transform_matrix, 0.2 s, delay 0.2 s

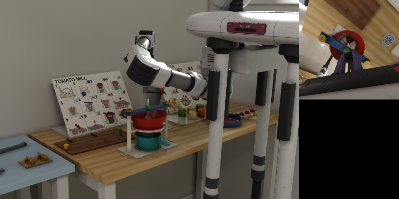R 545 98 265, 1 0 -100, 70 -71 0, 21. Base. Camera -654 1184 622, 71 -66 -24, -68 -74 1
matrix: 0.712 0.702 0.005 0.545 0.702 -0.712 0.000 0.098 0.003 0.004 -1.000 0.265; gripper: 0.021
base: 0.000 0.000 0.000

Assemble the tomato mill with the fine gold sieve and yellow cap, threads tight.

matrix: 0.748 0.664 0.005 0.542 0.664 -0.748 -0.001 0.096 0.003 0.004 -1.000 0.266; gripper: 0.000
